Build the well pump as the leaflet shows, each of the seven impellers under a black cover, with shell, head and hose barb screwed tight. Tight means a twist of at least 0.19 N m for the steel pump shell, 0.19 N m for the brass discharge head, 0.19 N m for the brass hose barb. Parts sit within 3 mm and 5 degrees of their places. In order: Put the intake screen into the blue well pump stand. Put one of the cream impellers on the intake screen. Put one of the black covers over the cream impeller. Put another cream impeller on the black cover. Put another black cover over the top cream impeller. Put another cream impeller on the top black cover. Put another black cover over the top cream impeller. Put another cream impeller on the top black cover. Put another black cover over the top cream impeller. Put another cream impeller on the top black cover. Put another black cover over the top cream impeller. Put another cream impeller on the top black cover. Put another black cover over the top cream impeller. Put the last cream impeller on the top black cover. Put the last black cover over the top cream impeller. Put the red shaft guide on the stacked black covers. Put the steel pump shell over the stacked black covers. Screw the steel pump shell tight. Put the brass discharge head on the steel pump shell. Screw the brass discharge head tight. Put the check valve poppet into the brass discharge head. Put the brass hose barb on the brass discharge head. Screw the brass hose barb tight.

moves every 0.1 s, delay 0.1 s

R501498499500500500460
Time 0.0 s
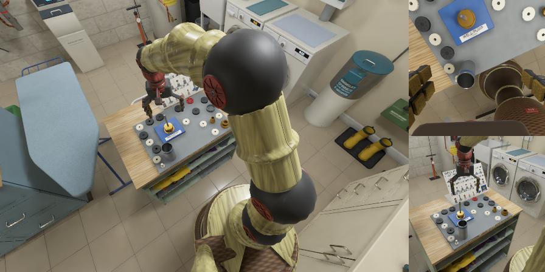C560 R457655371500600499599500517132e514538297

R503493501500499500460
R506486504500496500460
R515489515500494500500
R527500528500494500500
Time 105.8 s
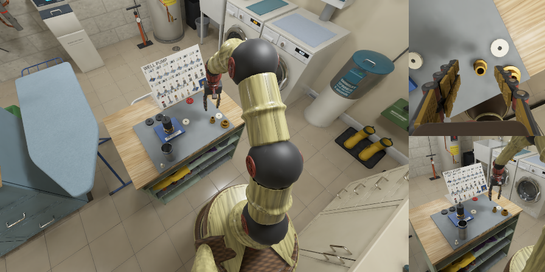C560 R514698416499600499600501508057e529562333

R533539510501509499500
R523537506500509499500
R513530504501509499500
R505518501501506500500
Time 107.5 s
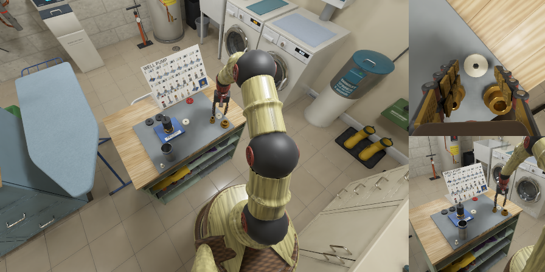C560 R526718419500600500600500490057e535575343

R499513501
R500516500
R500512499
R501506498
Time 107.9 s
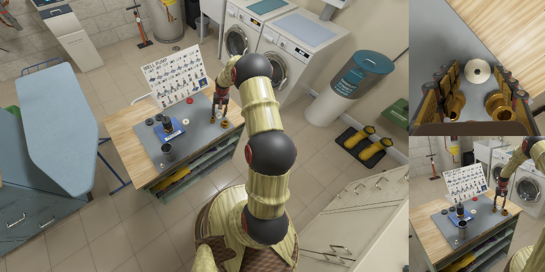C560 R526724420500600500600500490057e534579346

R501501499
hold
hold
R500498499500500500477
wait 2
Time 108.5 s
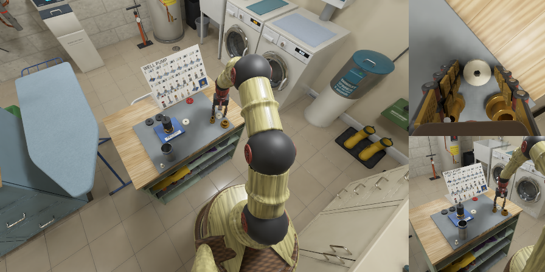C560 R526725420500600500600500490057e534580346

hold
hold
hold
hold
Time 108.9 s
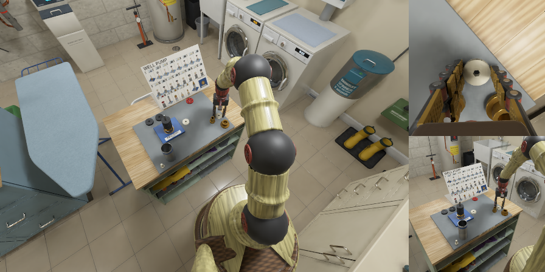C560 R526725420500600500600500490044e534580346

hold
hold
hold
hold
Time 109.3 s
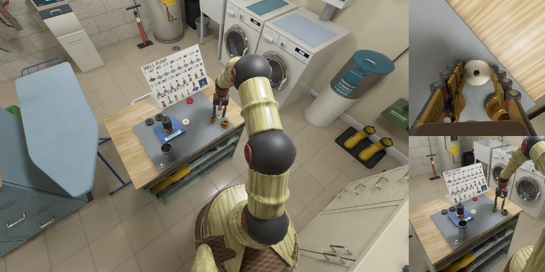C560 R526725420500600500600500490043e534580346

hold
R501493499
R501487499
R501480500
R500477498500499500500
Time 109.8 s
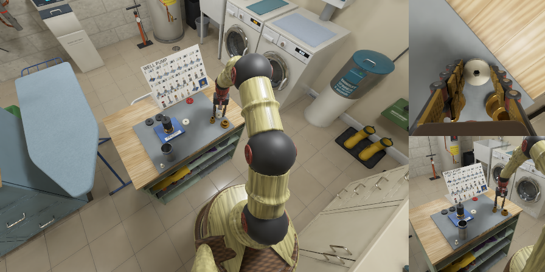C560 R526723420500600500600500490043e534579345

R493468496500493500500
R485461493500486500500
R473457490500483500500
R464460485499483500500
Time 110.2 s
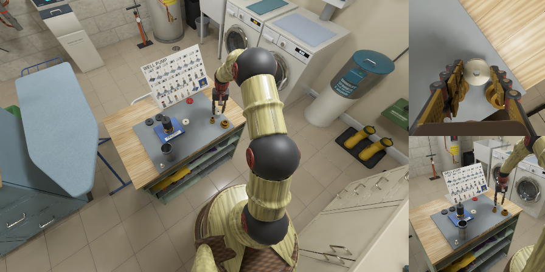C560 R523711419500600501600500500043e533571340

R456464484499483500500
R454468483499482500500
R453472483500482500500
R452474482500483500500
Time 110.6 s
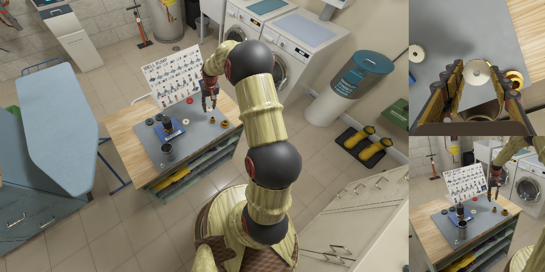C560 R506696413500600500597500525043e526562332

R451476480499483500500
R450477481499482501500
R450479481499482501500
R450480482500483501500
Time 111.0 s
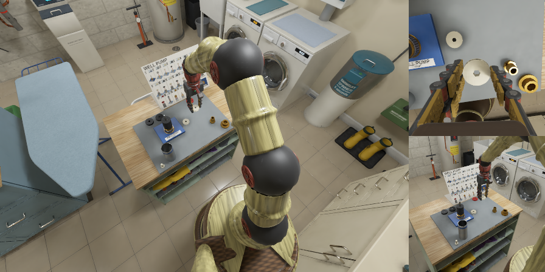C560 R486687406501600500587499549043e517557325

R449482481500483500500
R449484480500483501500
R448488480500482501500
R450491481500482501500
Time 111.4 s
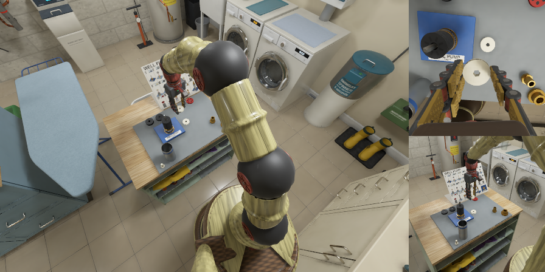C560 R467680400501600500574499567043e508556320

R459500484500483500500
R471507489500484501500
R486508494499490501500
R497504498
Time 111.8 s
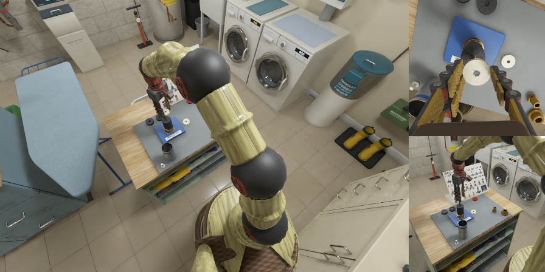C560 R447680393501600500553499585043e501558318

R502501499
hold
hold
hold
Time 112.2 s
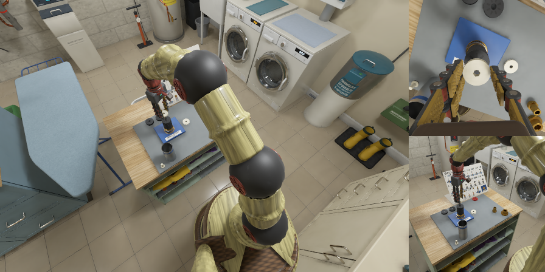C560 R445681392500600500550500586043e500559318

R501502499
R502505500
R502507499
R501506499
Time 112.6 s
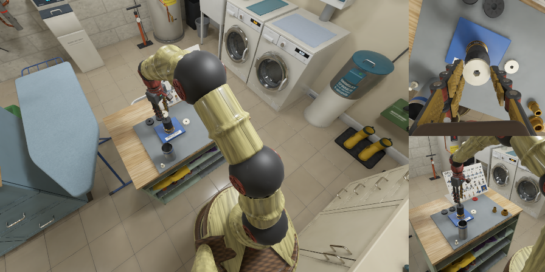C560 R445683392500600500550500586043e499560319

R501505499
R501505499
R501509499
R501513499
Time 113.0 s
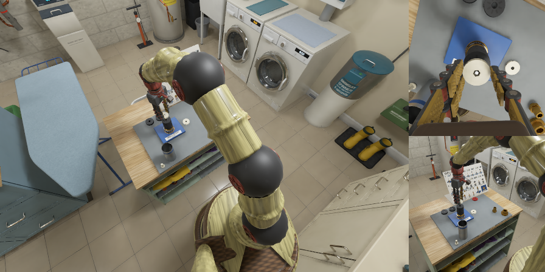C560 R445686392500600500550500586043e499561320

R501515499
R501513499
R501510499501500500500
R501506499501500500514
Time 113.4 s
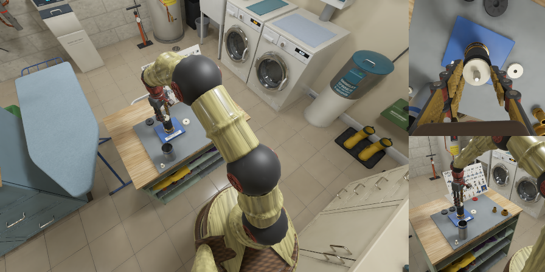C560 R445692392500600499550500586043e497564322

hold
R501500499
hold
hold
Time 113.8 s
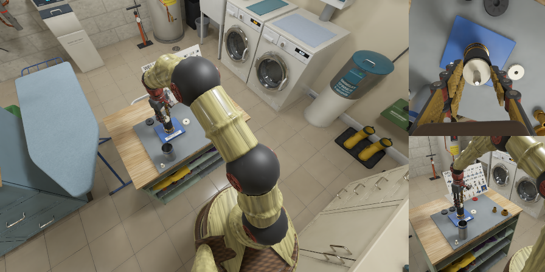C560 R445694392500600500551500586044e497565322

hold
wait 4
R502498499
hold
hold
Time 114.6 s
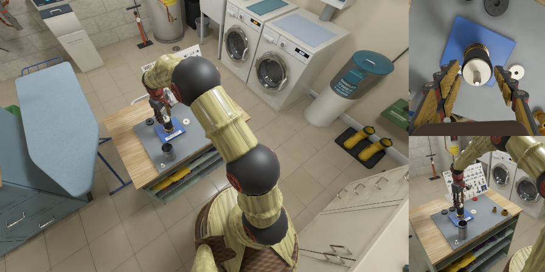C560 R446694392500600500550500586057e497565322

hold
R501492500
R499487501500500500508
R485484507500498501500
R470488512500496500500
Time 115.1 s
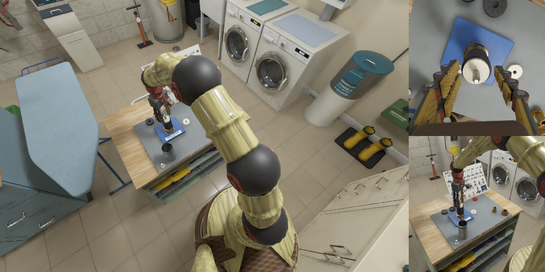C560 R445691393500600500550500586057e497564321

R459501518500496500500
R456516519500496500500
R458527519500495500500
R460530518501495501500
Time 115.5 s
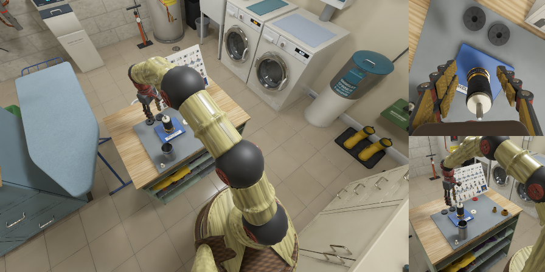C560 R428694401501600499545500589065e489574327

R465534515501495501500
R470536513501495501500
R478535509501495501500
R488530505501496502500
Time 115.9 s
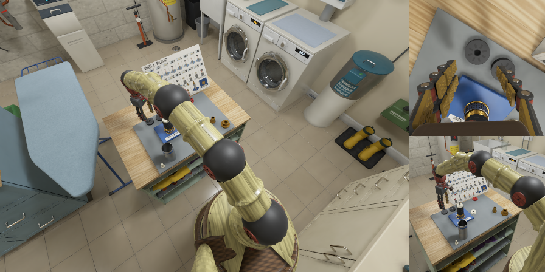C560 R414709407501600499538500592065e478595334

R496518502
R501508500501499501500
hold
hold
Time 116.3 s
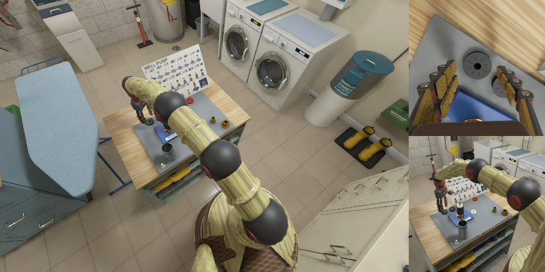C560 R412716408500600500535500594065e476604336

hold
R501504499
R501509500
R502515500
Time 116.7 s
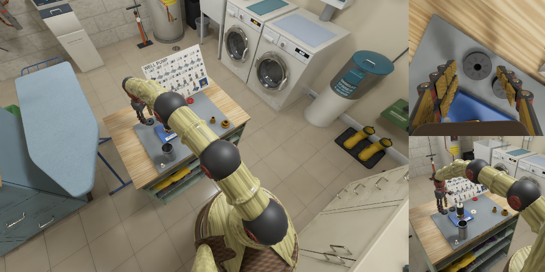C560 R411718408500600500535500594065e475604336

R502515500
R502512499
R501506499
hold
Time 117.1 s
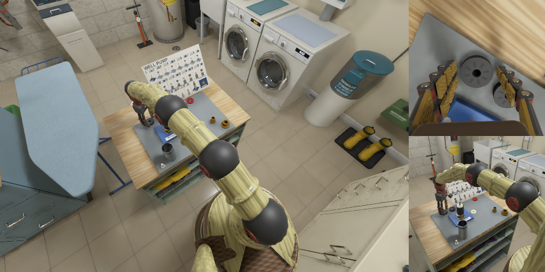C560 R412724409500600500535500594065e475609337

hold
R502497499500500501478
hold
hold
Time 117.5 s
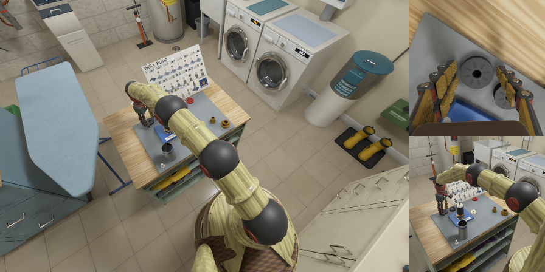C560 R412725409500600500535500594065e475609337

hold
hold
hold
hold
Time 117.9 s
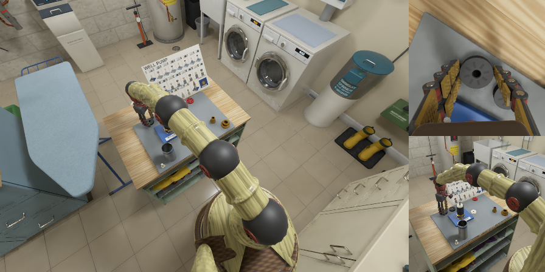C560 R412725409500600500535500594053e475609337

hold
hold
hold
hold
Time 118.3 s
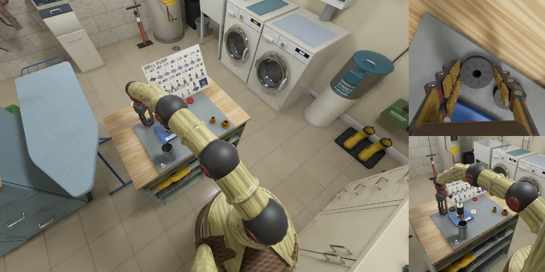C560 R412725409500600500535500594052e475609337

hold
R501493498
R501486498500501500500
R503470498500506500500
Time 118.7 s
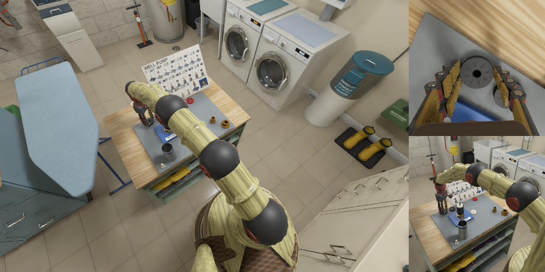C560 R412723409500600500535500594052e475609337

R507456497500511500500
R512444494500513500500
R519442490500514500500
R525444488500514500500
